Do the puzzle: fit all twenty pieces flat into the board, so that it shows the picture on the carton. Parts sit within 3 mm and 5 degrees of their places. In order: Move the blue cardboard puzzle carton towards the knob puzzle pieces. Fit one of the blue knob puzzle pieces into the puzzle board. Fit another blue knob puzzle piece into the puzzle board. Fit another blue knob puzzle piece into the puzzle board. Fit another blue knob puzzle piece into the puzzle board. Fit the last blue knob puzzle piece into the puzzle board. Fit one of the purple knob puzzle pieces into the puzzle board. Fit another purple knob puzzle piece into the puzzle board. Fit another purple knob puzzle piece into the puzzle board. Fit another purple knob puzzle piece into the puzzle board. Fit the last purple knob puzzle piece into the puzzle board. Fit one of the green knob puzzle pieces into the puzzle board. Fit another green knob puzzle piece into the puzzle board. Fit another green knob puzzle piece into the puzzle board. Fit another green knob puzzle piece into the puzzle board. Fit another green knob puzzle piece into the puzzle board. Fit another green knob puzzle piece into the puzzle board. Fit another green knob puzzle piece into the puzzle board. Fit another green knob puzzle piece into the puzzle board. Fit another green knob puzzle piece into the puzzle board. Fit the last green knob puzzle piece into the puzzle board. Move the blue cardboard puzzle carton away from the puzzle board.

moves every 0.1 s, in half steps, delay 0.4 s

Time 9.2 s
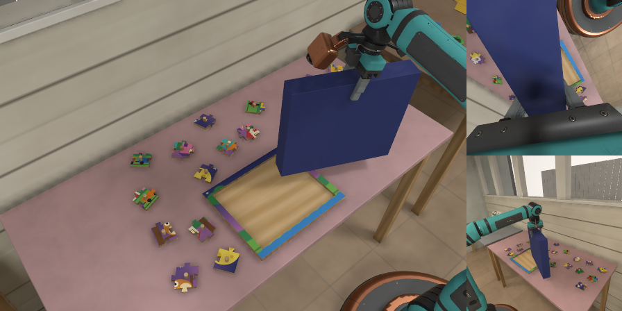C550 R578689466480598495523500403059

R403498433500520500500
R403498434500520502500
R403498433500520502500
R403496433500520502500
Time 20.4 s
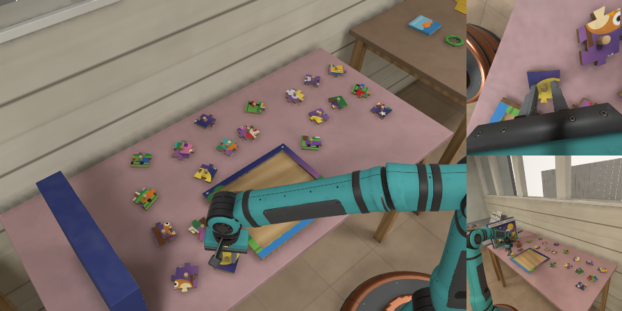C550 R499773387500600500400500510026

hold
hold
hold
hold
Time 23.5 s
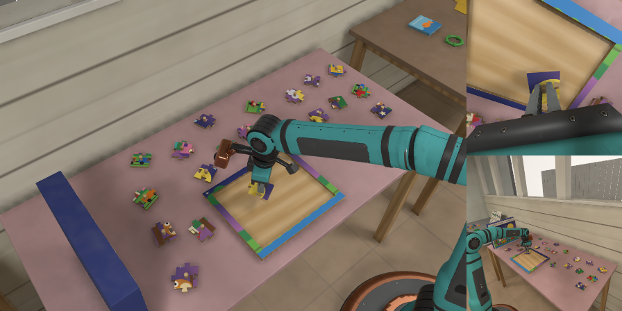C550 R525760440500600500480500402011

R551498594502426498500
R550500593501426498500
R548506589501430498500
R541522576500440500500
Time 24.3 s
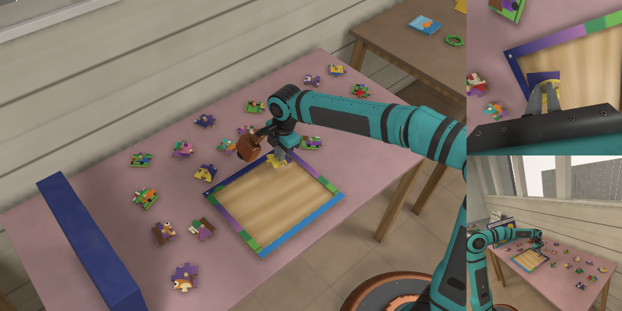C550 R541761471500600500560500420011

hold
R501502499
hold
hold
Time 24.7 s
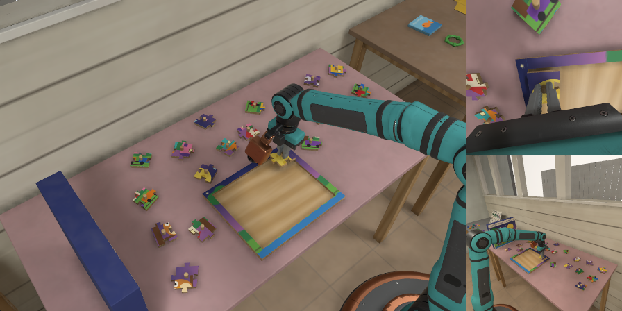C550 R544767478500600500573500432011

hold
R503498500500498500500
R503502500
R503506500
R501510499
R501510499
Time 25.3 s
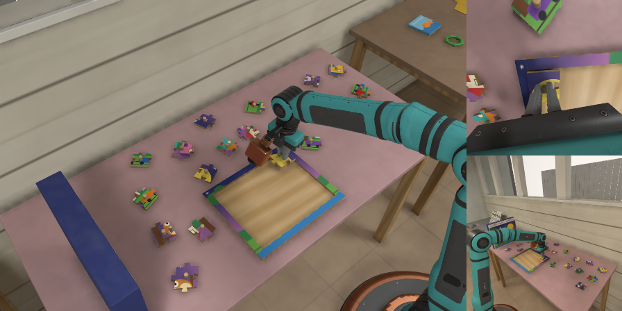C550 R544768478500600500573500432011

R501512499
R501512499
R501510499
hold
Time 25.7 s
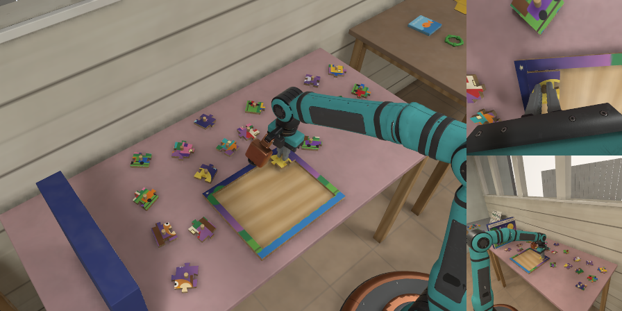C550 R544770478501600500574500433011

R501498499
hold
hold
hold
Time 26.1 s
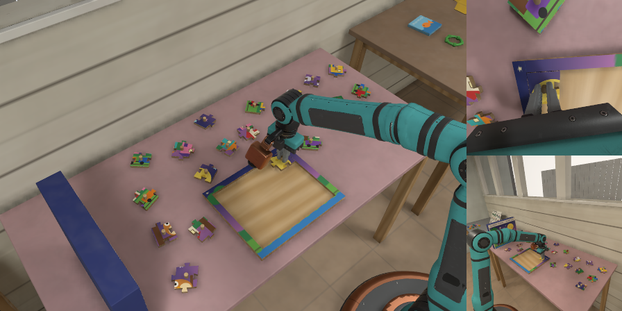C550 R544772478501600500574500433011

hold
hold
R501498499500500500515
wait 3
R501496499
R501486499
R499470499
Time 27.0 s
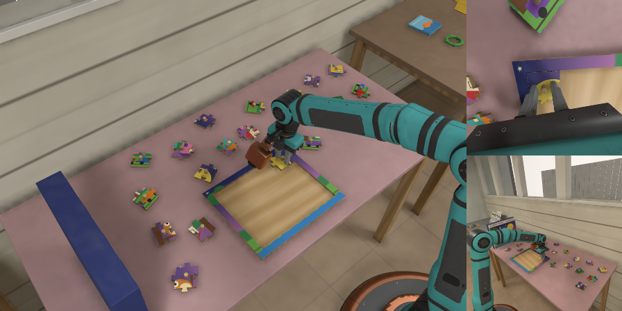C550 R544772478501600500574500433026

R487452495500498503500
R472438490500496503500
R440444479500490500500
R405460469500486500500
R372480457500482500500
R351492452500478500500
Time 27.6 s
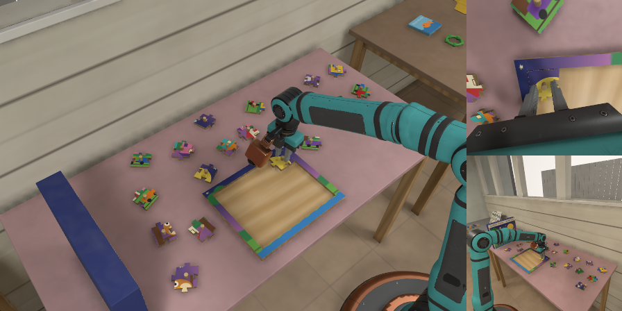C550 R543768478500600500574500433026

R341496447500476500500
R337498444500476500500
R336498445498476501500
R337500445499476503500
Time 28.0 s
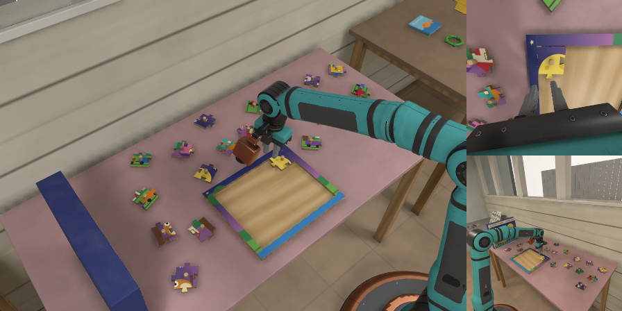C550 R530761473500600500578500438026

R349508450499476503500
R369520455499480503500
R403528468499484503500
R440532480
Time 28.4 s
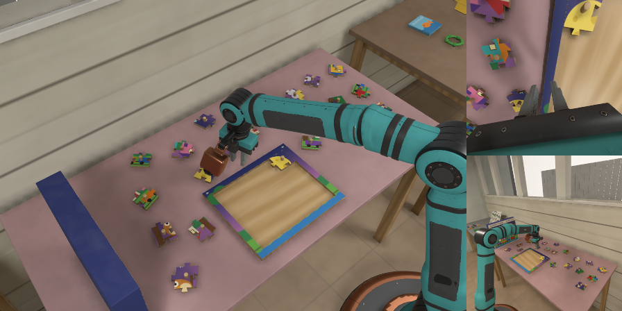C550 R504761465501600500586499449026

R472524491
R490514496500498500500
hold
hold
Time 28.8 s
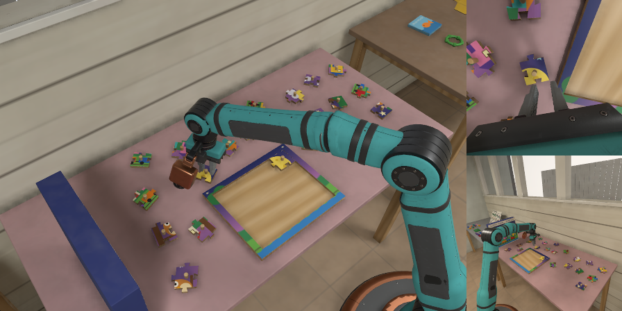C550 R481764457501600500592500460026

R502496499
hold
hold
R508498508
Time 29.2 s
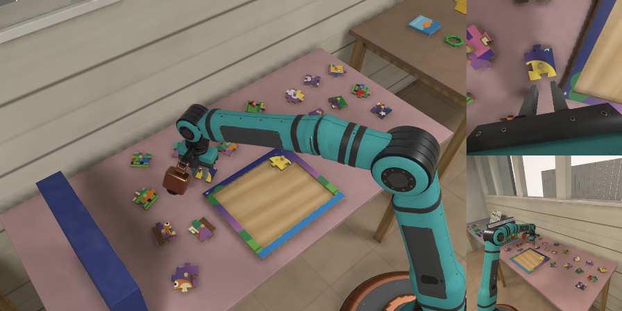C550 R477767456500600500592500462026

R512504519
R521514535
R525526544
R521530541
R517526532
R509516518
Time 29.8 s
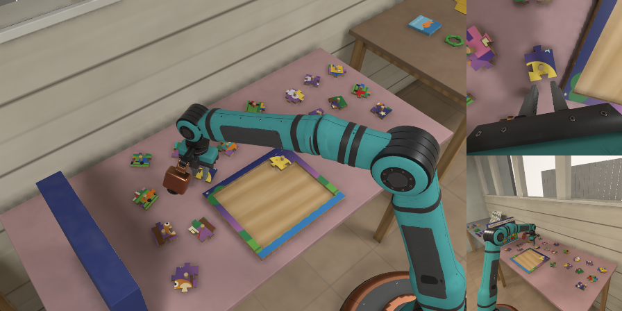C550 R478767457500600500592500462026

hold
hold
R502498499500500500474
hold
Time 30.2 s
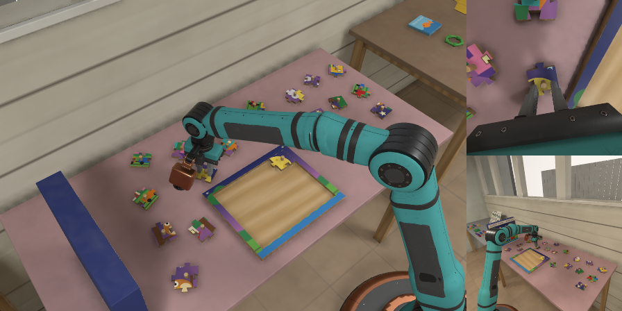C550 R481772464500600500592500462026

hold
hold
hold
hold
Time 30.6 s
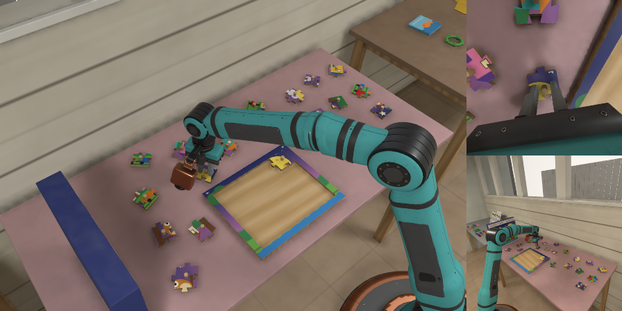C550 R481773465500600500592500462015

R502484499
R504468500501504502500
R509444501501514502500
R517432499501528502500
R527436501500548500500
R536450500500566500500
R541470504500580500500
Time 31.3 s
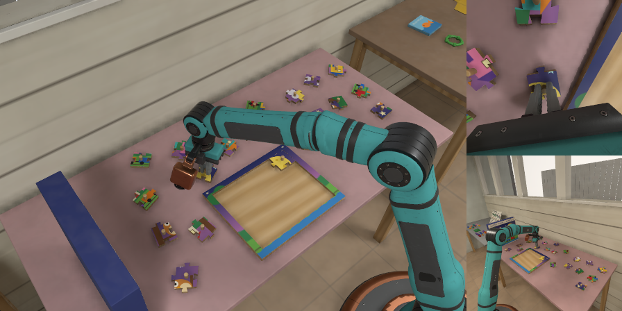C550 R481772465500600500592500462010

R544482503500586500500
R547488503500588500500
R546492502500588500500
R547494502500590500500
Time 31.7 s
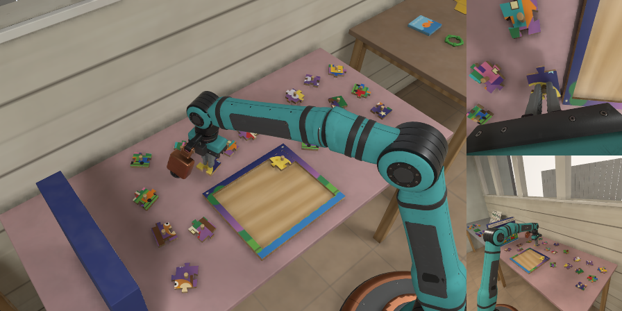C550 R484762465500600500581500442010

R547496503500590500500
R547496503502590501500
R546496503502590500500
R546496501502590500500
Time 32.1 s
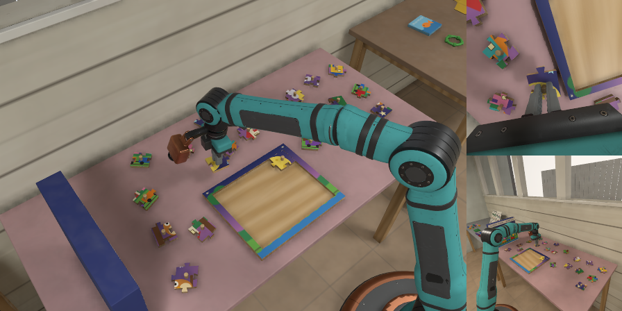C550 R491760466500600500543500410010

R546494503500590500500
R547496502500590500500
R547496503500590500500
R547496501500590500500
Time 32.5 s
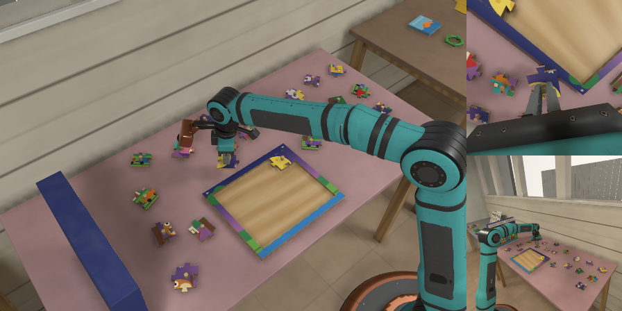C550 R499760466500600500493500400010

R547496502500590500500
R545496503500590500500
R546496503500592500500
R547496502500592500500
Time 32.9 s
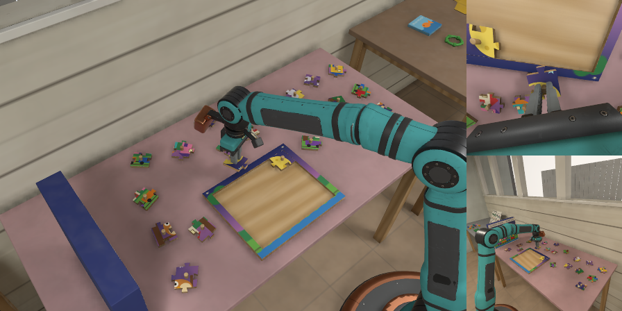C550 R506760467500600500444500417010

R547498503501592498500
R547498503501590498500
R546496503500590498500
R546496503500590500500
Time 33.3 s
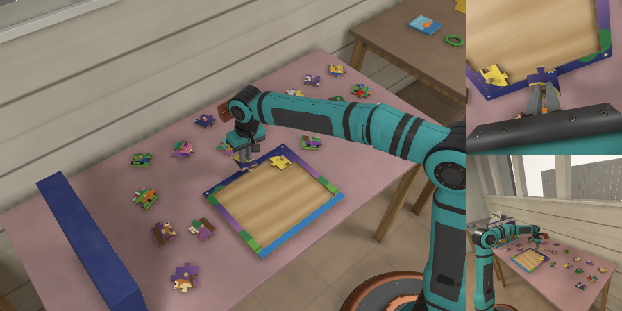C550 R513760467500600500410500456010

R546498503500590500500
R546500503500590500500
R545506502500588500500
R541520502500578500500
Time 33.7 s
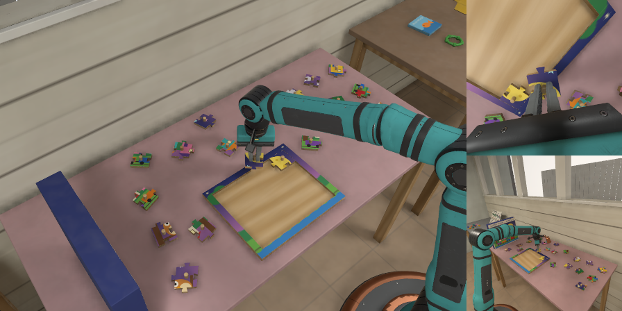C550 R521760468500600500400500507010

R534534501500564500500
R524542501500542500500
R513540498
R506528500500510500500
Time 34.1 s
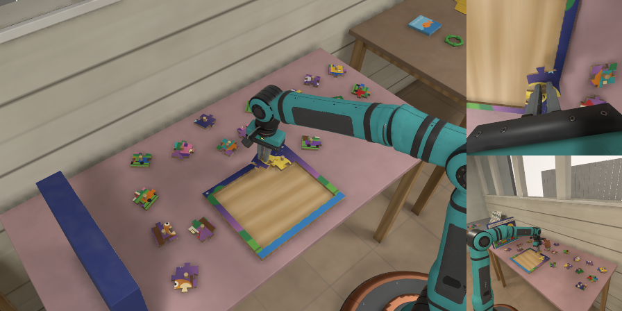C550 R528760468500600500417500555010

hold
hold
hold
hold
